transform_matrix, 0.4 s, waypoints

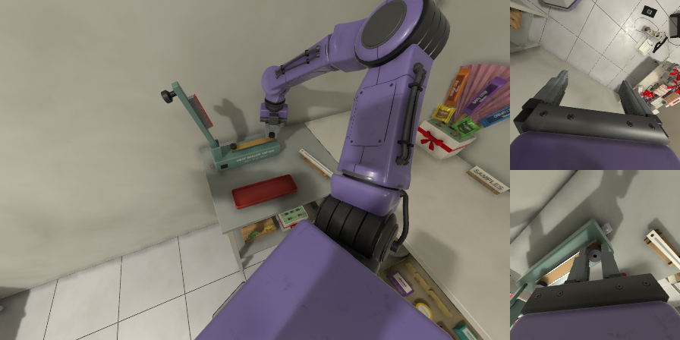R 453 -498 93, 0 0 -100, -76 -65 0, 25. L 460 401 301, 0 0 -100, 0 100 0, 94. Head -45 52. Camera 103 -53 582, 43 -43 -79, -71 -71 0
right matrix: 0.648 -0.762 -0.002 0.453 -0.762 -0.648 -0.003 -0.498 0.001 0.003 -1.000 0.093; gripper: 0.025
left matrix: -1.000 0.000 0.000 0.460 0.000 1.000 -0.001 0.401 0.000 -0.001 -1.000 0.301; gripper: 0.094
head: -0.786 0.909

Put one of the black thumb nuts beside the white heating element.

right matrix: 0.873 -0.488 0.001 0.454 -0.488 -0.873 -0.002 -0.498 0.001 0.001 -1.000 0.093; gripper: 0.016
left matrix: -1.000 0.000 0.000 0.459 0.000 1.000 -0.001 0.401 0.000 -0.001 -1.000 0.302
head: -0.784 0.909
